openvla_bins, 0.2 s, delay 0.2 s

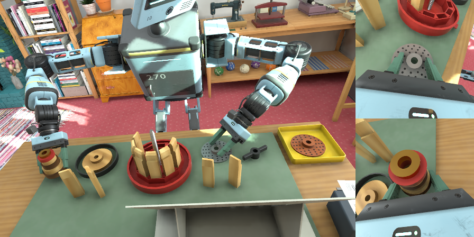R -451 178 825, 25 94 -21, -97 23 -11, 71. L 145 107 842, -64 74 22, -36 -54 76, 56. Base. Camera 644, -12 -79 -60

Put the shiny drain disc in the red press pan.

128 128 128 128 128 128 143 128 127 128 128 128 128 62 128 128 128
